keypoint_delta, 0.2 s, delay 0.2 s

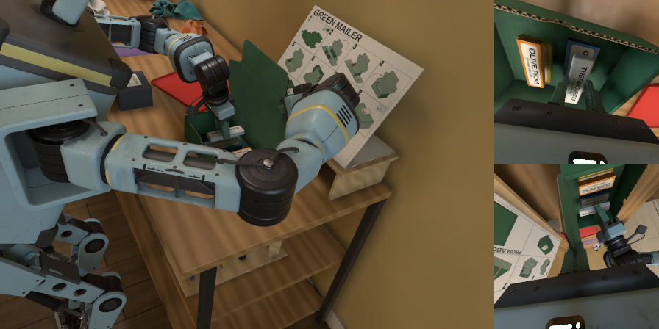R 157 526 844, -38 64 67, -87 0 -49, 2. L 8 679 936, 20 97 14, -50 -2 87, 31. Base. Camera 747, 8 65 76, 99 -12 0

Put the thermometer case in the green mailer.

R500500500495500497503500502 L499524501494501511508500485 B500500500
